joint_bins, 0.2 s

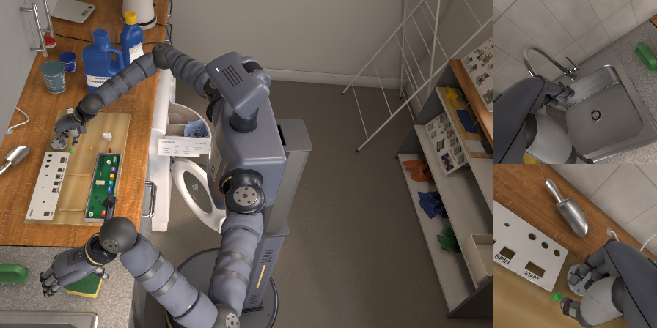R joints 70 60 -89 94 46 -51 60, 603 -346 61, 0 0 -100, 99 -15 0, 9, tips 15 30 124, 15 64 125, 7 44 75, -9 40 66, -21 39 60. L joints 81 72 -42 108 79 -98 29, 489 388 402, 0 0 -100, -100 0 0, 96, tips 15 12 123, 21 -106 124, 4 -106 125, -13 -107 122, -28 -104 102. Torso joints 825. Base. Camera 323 920 1431, -21 -62 -76, -98 17 13

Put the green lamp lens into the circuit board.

127 127 128 126 127 129 128 24 128 128 128 128 128 128 128 128 128 128 128 128 128 128 128 128 128 128 128 128 128 128 255 128 128 128 128 128 128 128 128 128 128 128 128 128 128 128 128 128 128 128
